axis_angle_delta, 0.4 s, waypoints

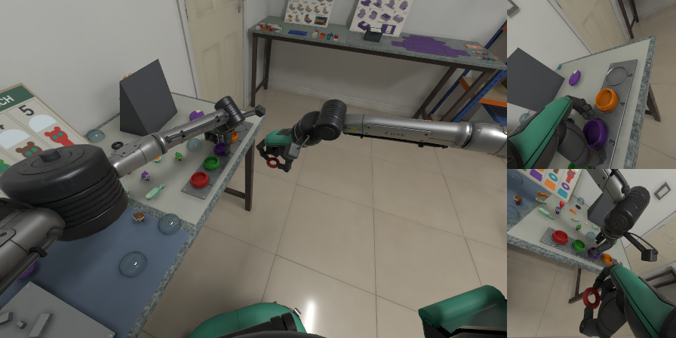R 485 -179 77, 0 0 -100, 82 57 0, 20, tips 16 22 107, 17 70 107, 6 44 65, -10 41 59, -21 40 53. L 649 -49 24, -2 5 -100, -96 -26 1, 64, tips 15 -7 124, 24 -86 125, 6 -87 125, -10 -41 63, -22 -40 55. Base. Head -14 42. Camera 135 -20 492, 63 -18 -76, -24 -97 3

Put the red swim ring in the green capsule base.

right position: -0.1 0.0 -0.1; rotation: 0.09 -0.05 1.00 0.4; gripper: 0.5; thumb: 0.0 0.3 -0.1; index: 0.0 -0.3 -0.1; middle: 0.0 0.0 0.0; ring: 0.0 0.0 0.0; little: 0.0 0.0 0.0
left position: -0.6 1.0 5.0; rotation: -0.61 -0.79 -0.07 0.2; gripper: 6.4; thumb: 0.1 -0.1 0.0; index: 0.0 0.0 0.0; middle: 0.0 0.0 0.0; ring: 0.0 0.0 0.3; little: 0.0 0.0 0.3
base: -0.1 0.0 0.0
